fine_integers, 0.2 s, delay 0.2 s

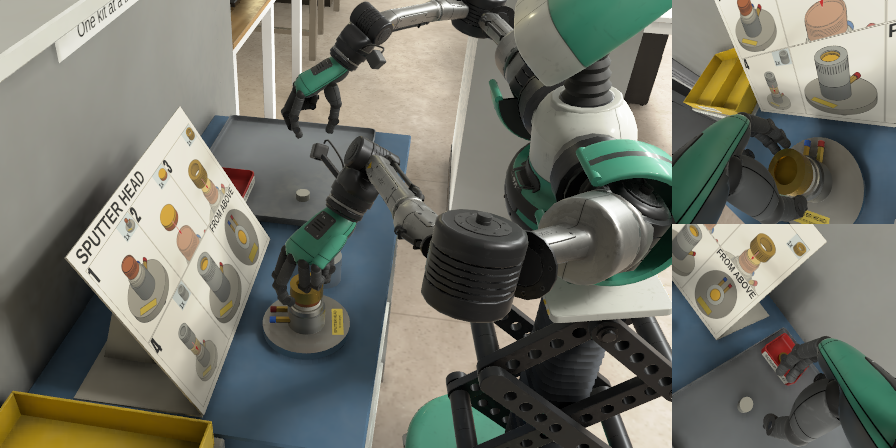R 469 -229 1020, 1 0 -100, 96 26 1, 46, tips 15 17 125, 24 77 125, 7 77 125, -10 41 66, -21 39 60. L 461 143 944, 0 -2 -100, -77 -64 1, 57, tips 15 -11 124, 24 -83 126, 6 -83 126, -10 -40 66, -22 -39 60. Base. Camera 417 956 1643, 0 -81 -58, -100 -3 3
46930,-22944,102007,18994,24891,64,4581,1484,1657,12459,2399,7747,12541,652,7729,12479,-982,4067,6639,-2131,3934,5983,46075,14298,94364,28288,-13301,100,5736,1528,-1056,12443,2381,-8306,12561,632,-8276,12571,-1017,-4042,6617,-2162,-3890,5979,0,0,0

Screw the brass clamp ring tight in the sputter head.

46932,-22936,101961,18999,24904,68,4586,1491,1645,12459,2397,7752,12538,649,7734,12475,-984,4067,6643,-2110,3936,5995,46022,14229,94357,31390,-750,-37,5507,1531,-1310,12444,2380,-8098,12561,632,-8022,12572,-1020,-4050,6629,-2139,-3887,5981,0,5,3
